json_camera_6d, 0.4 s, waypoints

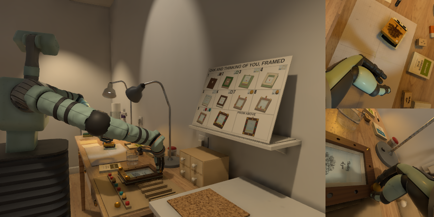R -16 310 1026, 0 100 7, 30 -7 95, 15, tips 12 23 104, 18 51 105, 4 49 106. L -355 212 1409, 88 39 27, 46 -83 -31, 13, tips 10 -16 105, 17 -43 105, 3 -42 105. Base. Camera 445, -1 -100 -9
{"right": {"position": [-0.016, 0.310, 1.026], "rotation": [-0.953, -0.017, 0.303, 0.303, -0.069, 0.950], "gripper": 0.015, "thumb": [0.012, 0.023, 0.104], "index": [0.018, 0.051, 0.105], "middle": [0.004, 0.049, 0.106]}, "left": {"position": [-0.355, 0.212, 1.409], "rotation": [-0.102, -0.399, 0.911, 0.462, -0.831, -0.311], "gripper": 0.013, "thumb": [0.010, -0.016, 0.105], "index": [0.017, -0.043, 0.105], "middle": [0.003, -0.042, 0.105]}, "base": [0.000, 0.000, 0.000]}

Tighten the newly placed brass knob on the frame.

{"right": {"position": [-0.018, 0.310, 1.028], "rotation": [-0.623, -0.058, 0.780, 0.782, -0.051, 0.621], "gripper": 0.000, "thumb": [0.015, 0.037, 0.100], "index": [0.017, 0.041, 0.102], "middle": [0.004, 0.044, 0.103]}, "left": {"position": [-0.354, 0.212, 1.410], "rotation": [-0.103, -0.398, 0.912, 0.461, -0.831, -0.311], "gripper": 0.013, "thumb": [0.010, -0.016, 0.105], "index": [0.017, -0.042, 0.105], "middle": [0.003, -0.041, 0.105]}, "base": [0.000, 0.000, 0.000]}
